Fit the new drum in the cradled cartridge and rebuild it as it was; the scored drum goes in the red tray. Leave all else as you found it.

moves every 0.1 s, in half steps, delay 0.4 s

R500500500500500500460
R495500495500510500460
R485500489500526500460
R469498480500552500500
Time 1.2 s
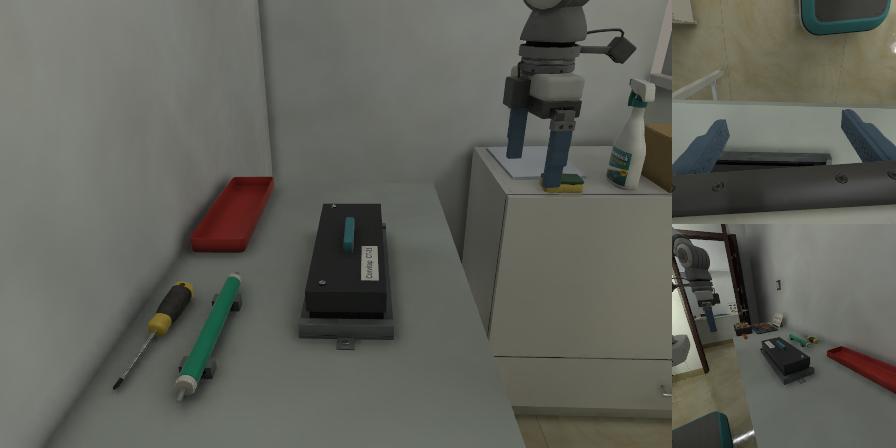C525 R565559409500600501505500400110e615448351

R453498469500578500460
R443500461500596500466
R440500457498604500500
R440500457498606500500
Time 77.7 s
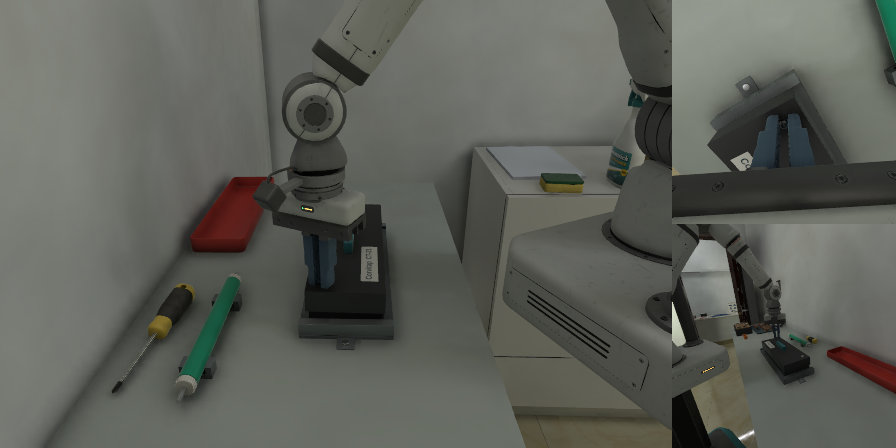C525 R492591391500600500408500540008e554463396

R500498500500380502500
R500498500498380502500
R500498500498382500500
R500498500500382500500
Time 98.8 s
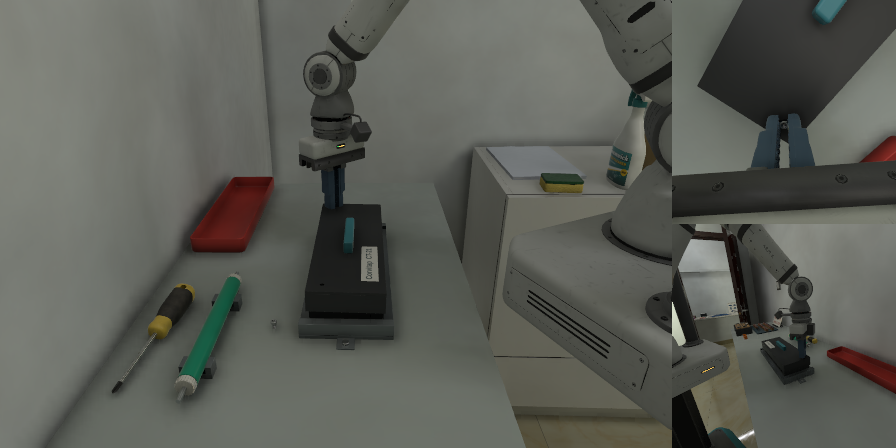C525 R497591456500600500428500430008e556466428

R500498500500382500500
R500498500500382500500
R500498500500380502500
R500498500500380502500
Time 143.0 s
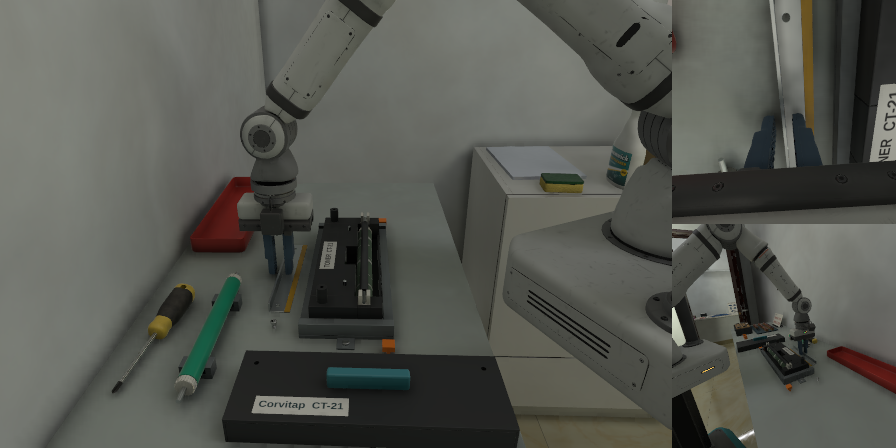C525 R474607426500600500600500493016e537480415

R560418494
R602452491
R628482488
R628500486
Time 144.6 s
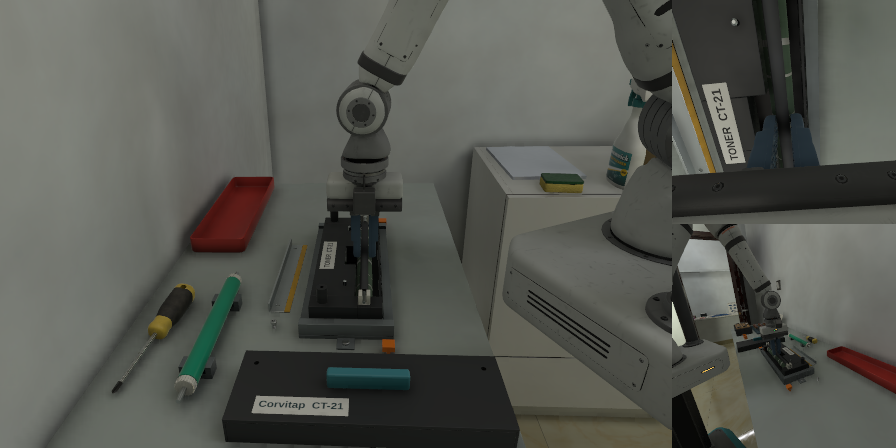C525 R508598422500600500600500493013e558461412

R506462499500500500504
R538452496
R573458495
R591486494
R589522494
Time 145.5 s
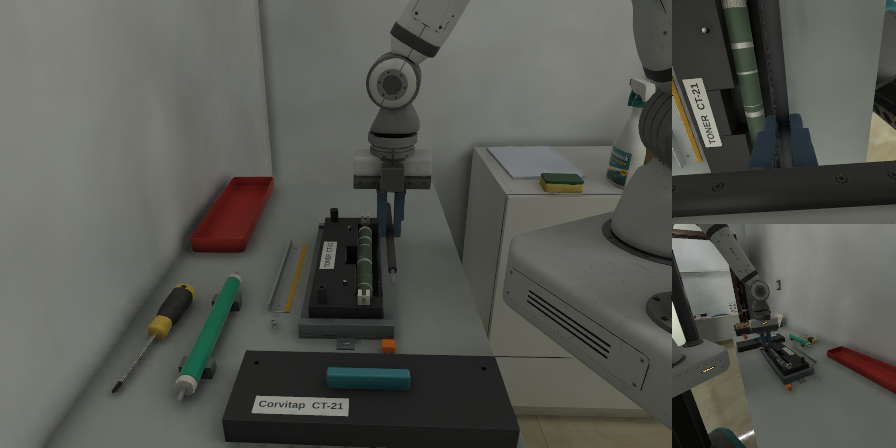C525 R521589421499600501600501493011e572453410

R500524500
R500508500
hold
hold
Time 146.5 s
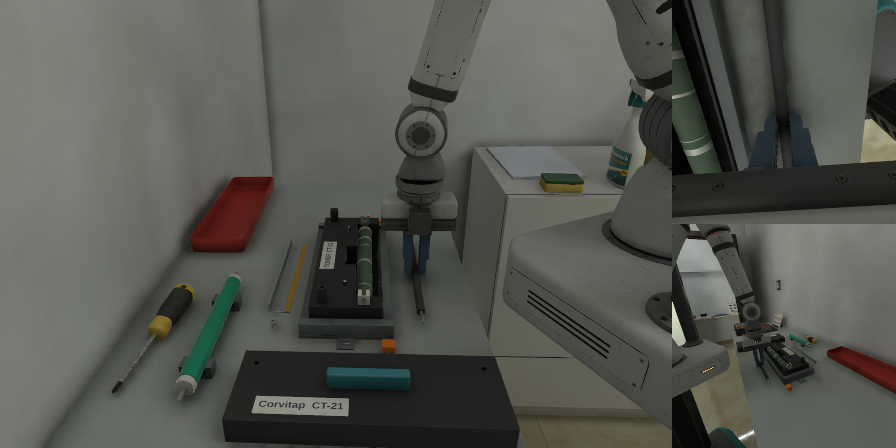C525 R528606421500600500600500493011e560460414

R500506500
R500500500
hold
hold
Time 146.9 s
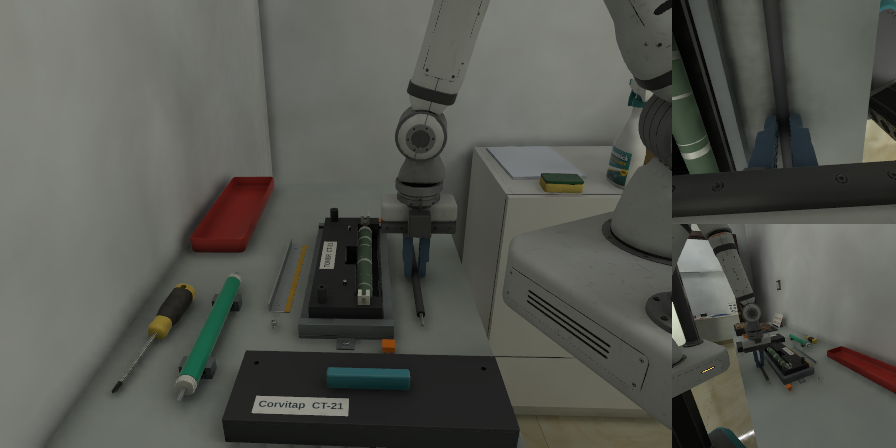C525 R528607421500600500600500493011e559460414

hold
hold
hold
R498500500500500500513
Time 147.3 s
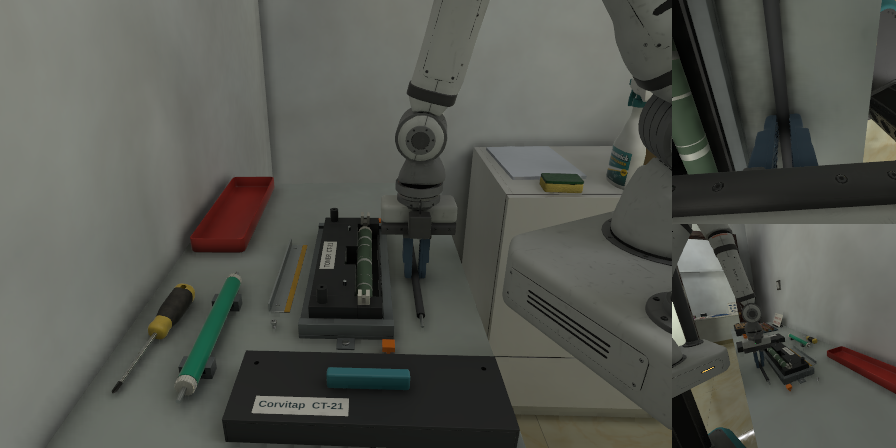C525 R528607421500600500600500493011e559461414

hold
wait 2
R502494500
R502480500
R500456500
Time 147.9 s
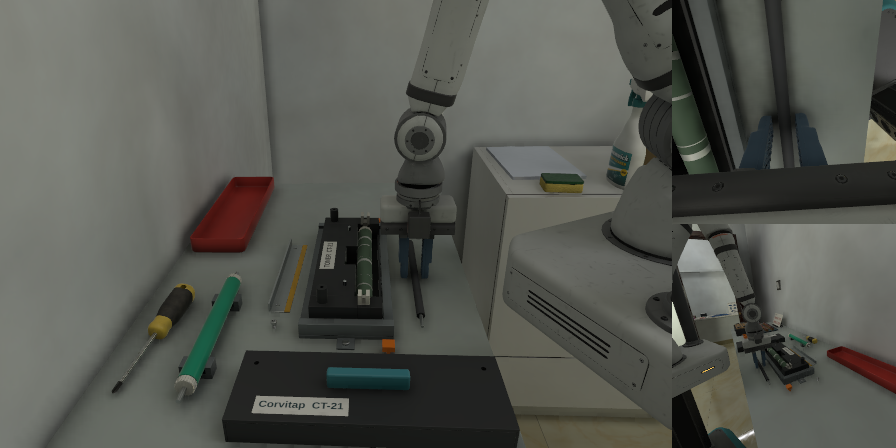C525 R528607421500600500600500493024e559461414

R497418505
R486400523500500500504
R466422564
R448460603
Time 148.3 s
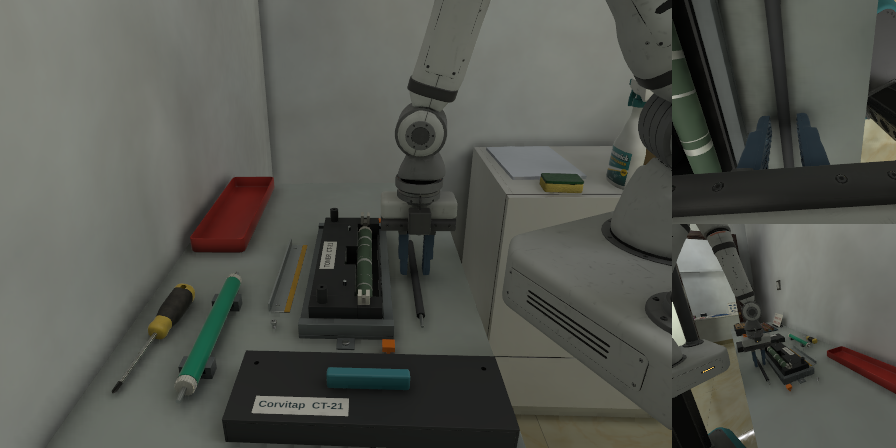C525 R528605421500600500600500493024e560460414

R433488624
R437502619
R451520598500500500500
R463534571
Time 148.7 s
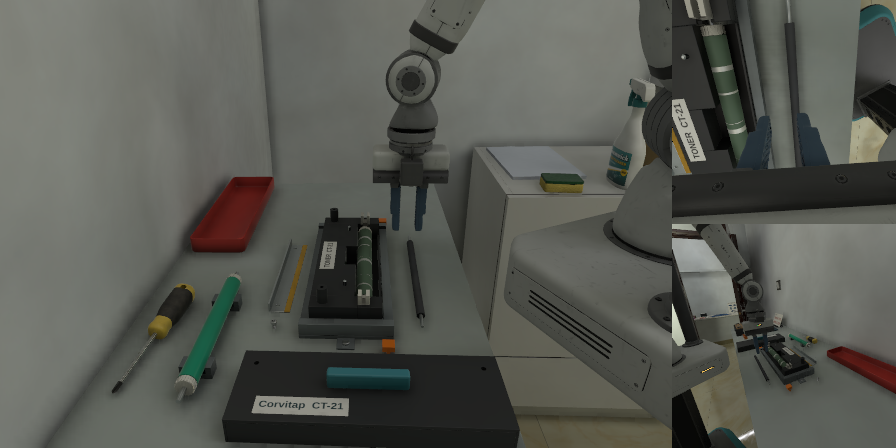C525 R525589427499600501600501493025e574452413

R481540537
R494534509
R502524498
R502514500500502502481
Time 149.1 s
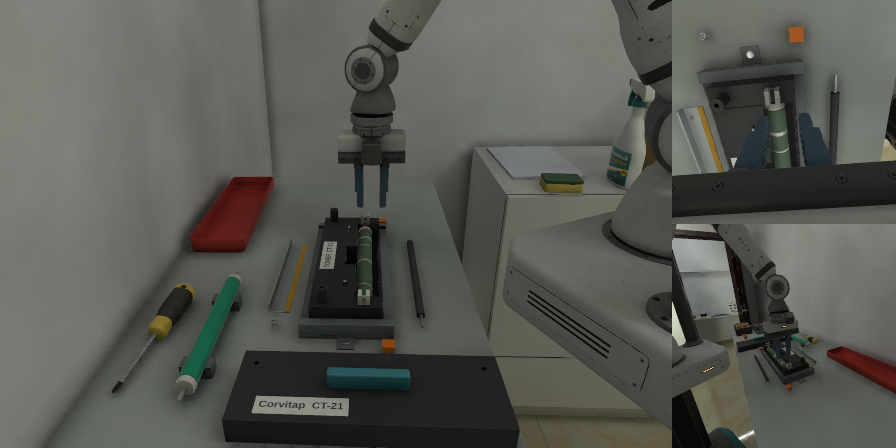C525 R512589452500600499600499493028e567458424

R500506500
R500502500500500500500
hold
hold
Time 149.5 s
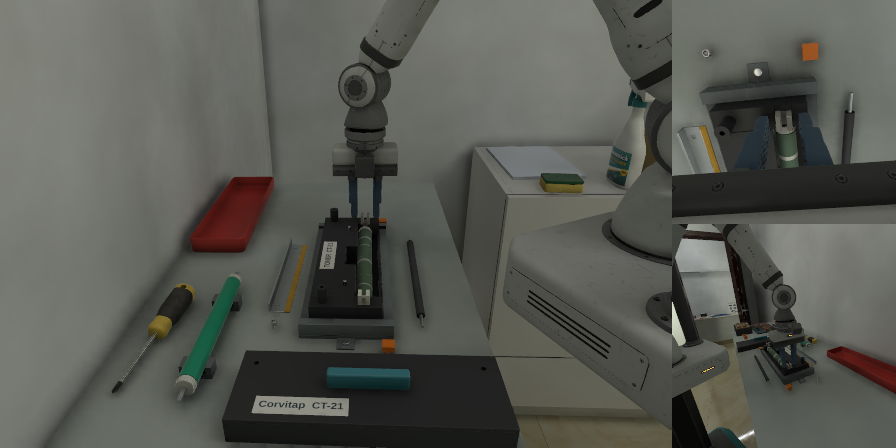C525 R511595455500600500600500493028e561463429

hold
hold
hold
R500480500500500500504
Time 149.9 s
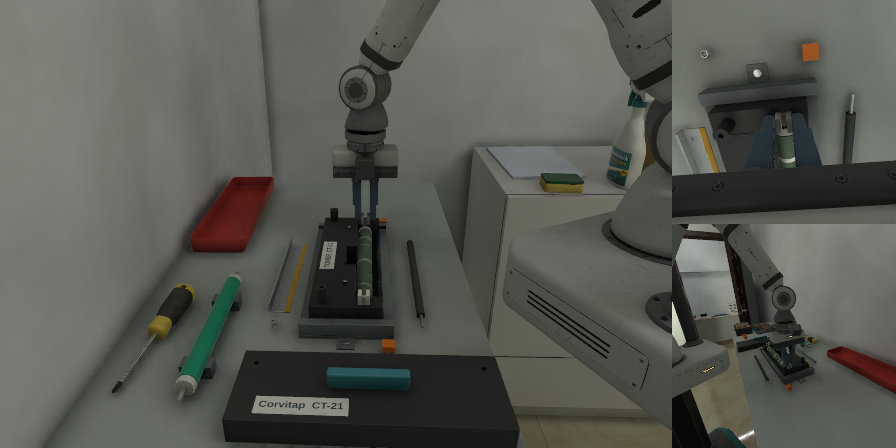C525 R511596455500600500600500492015e561463429

R499460506
R493444538
R489446574
R483480597
R485524597
R490566563
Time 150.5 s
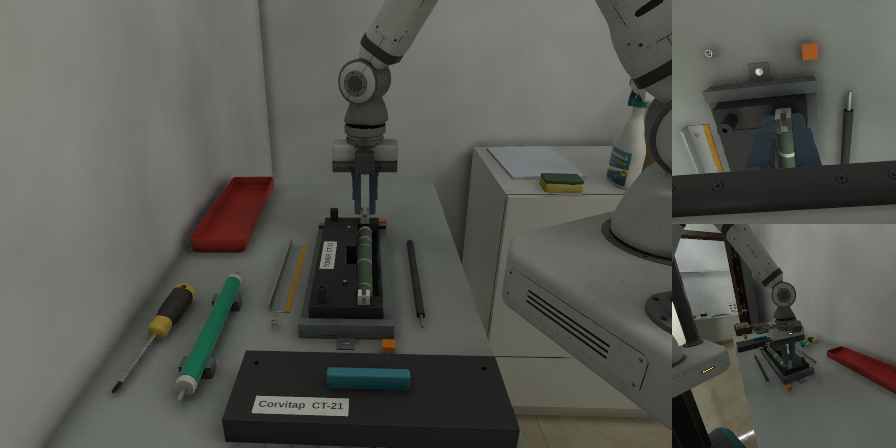C525 R511592455500600500600500492015e563461428

R495586527
R499574504
R500550500
R502522500
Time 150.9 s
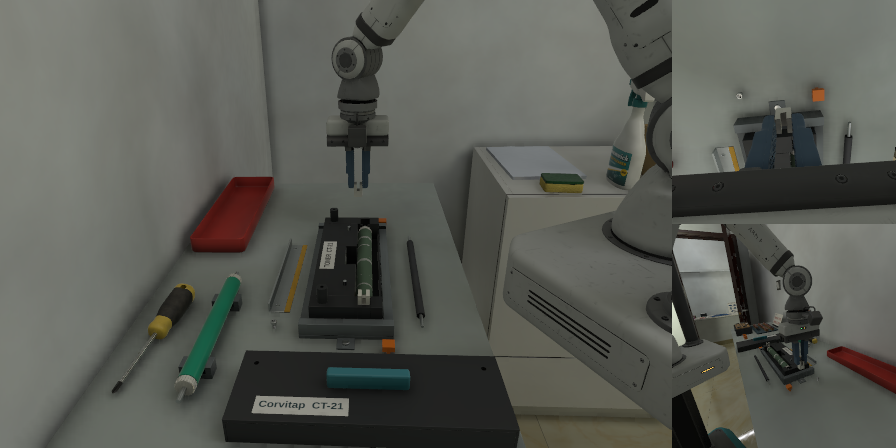C525 R508587470500600499600500492015e563464436

R502508498
hold
hold
R500500500500500500513
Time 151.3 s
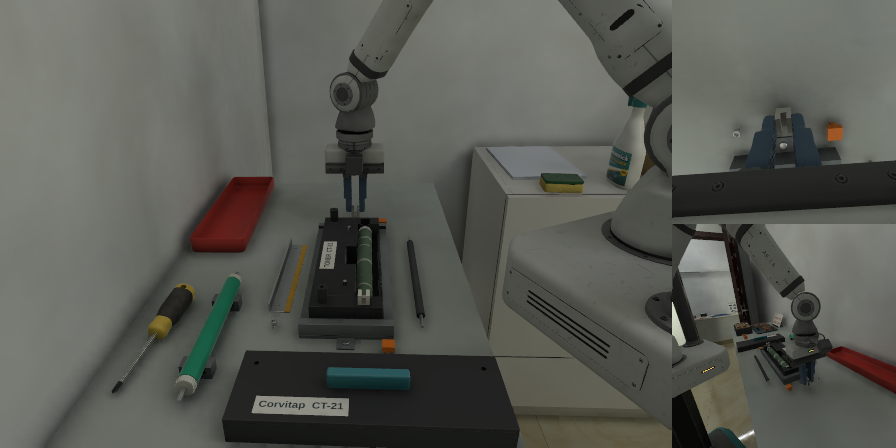C525 R507603476500600500600500492015e556472442

hold
hold
hold
hold
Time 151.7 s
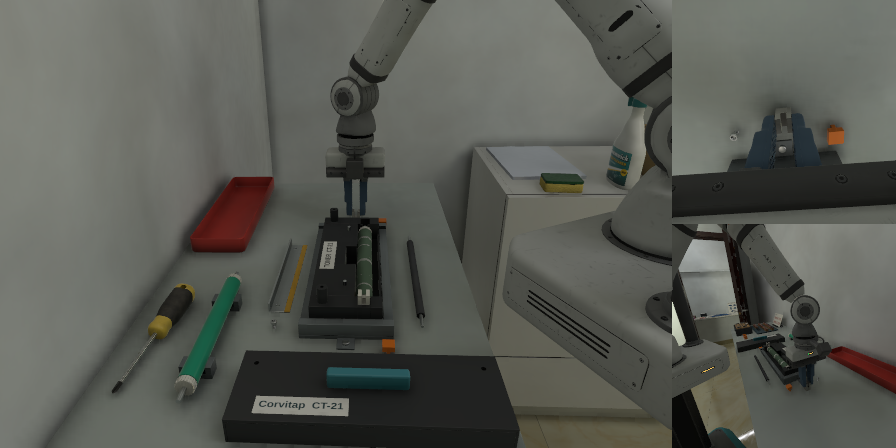C525 R508604476500600500600500492015e556473442

hold
R500496500
R500482500
R500464498
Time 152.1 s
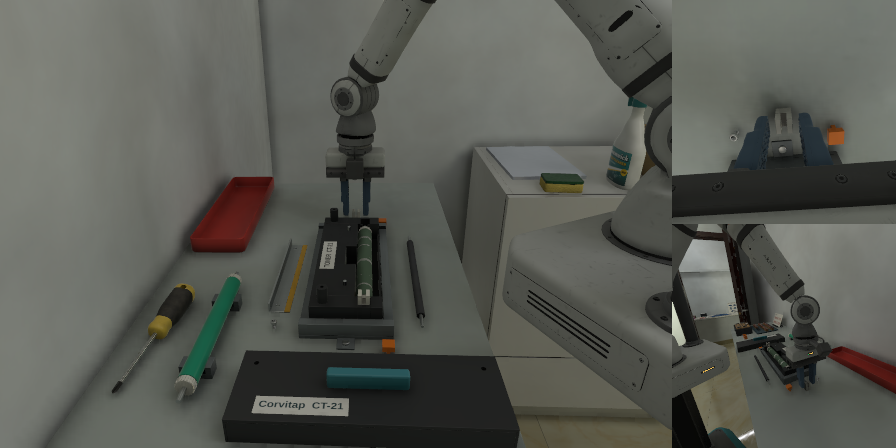C525 R508604476500600500600500492028e556473442

R500434488
R501416473
R499432435
R500466398
R498490378
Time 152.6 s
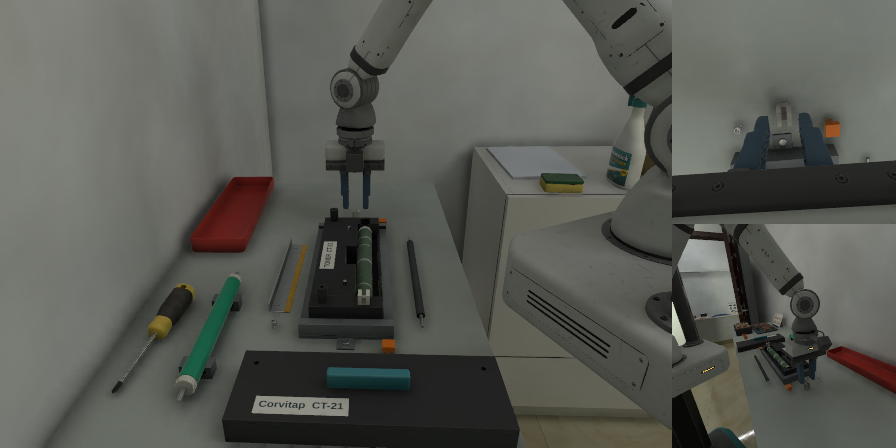C525 R508599476500600500600500492028e557471441

R499496376
R499500376
R499500376
R499500376
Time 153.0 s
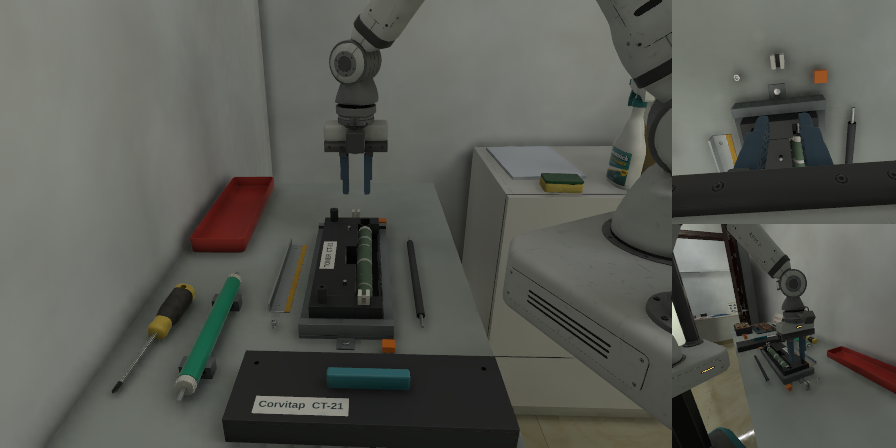C525 R507587464500600500600500492028e564462431

R499500376
R497500374
R497502374
R499502376
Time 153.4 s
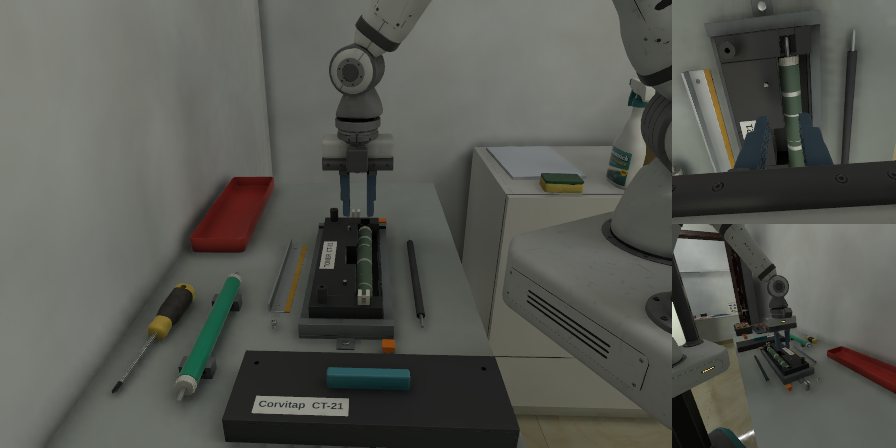C525 R507587435500600500600500492028e565458418

R498504382
R498516402
R498530429
R499538464
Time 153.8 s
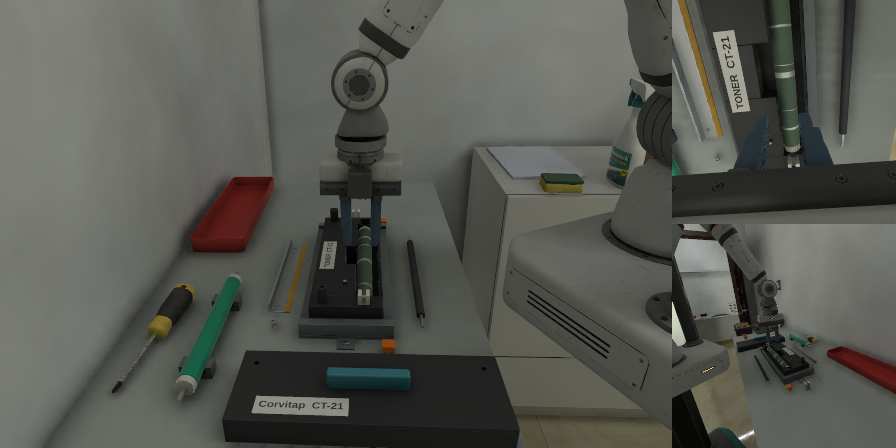C525 R506587412500600501600500492028e565456406

R498534488
R500526500
R500516502500500500481
R500508500
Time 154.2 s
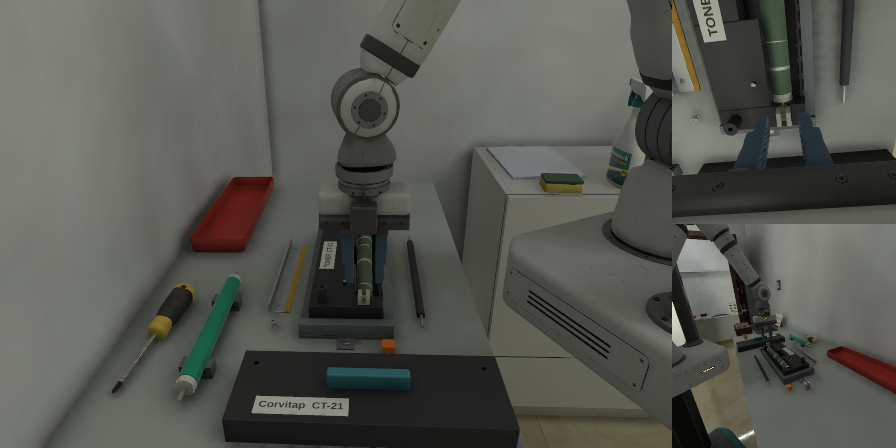C525 R506591390500600500600500492028e563457397

hold
hold
hold
hold
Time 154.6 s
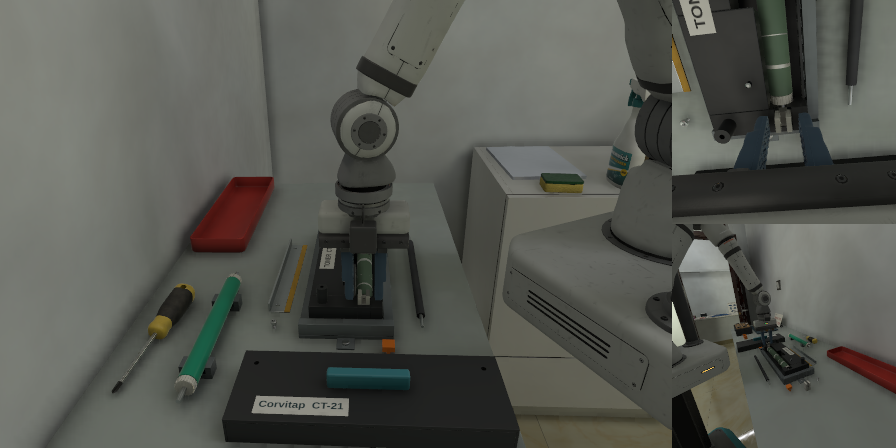C525 R506596390500600500600500492028e558460395

hold
R500500500500500500504
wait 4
R500480500
R504460499
R524444489
R548444476
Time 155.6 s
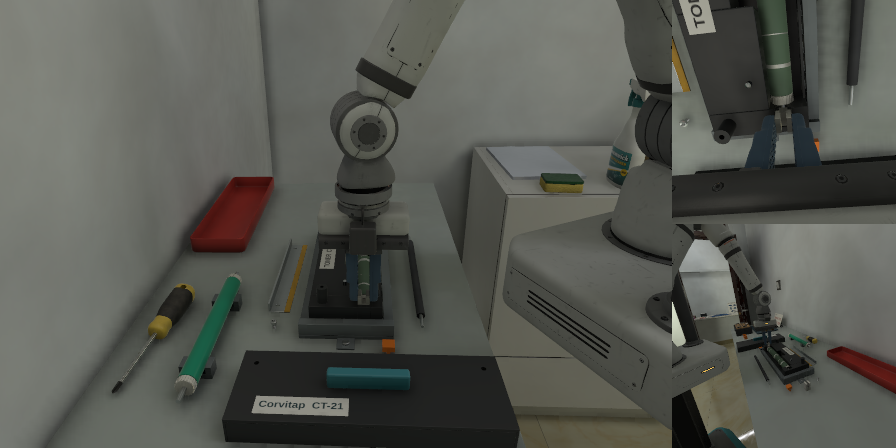C525 R506596390500600500600500492015e558460395

R572464463
R585494458
R574526464
R552550475
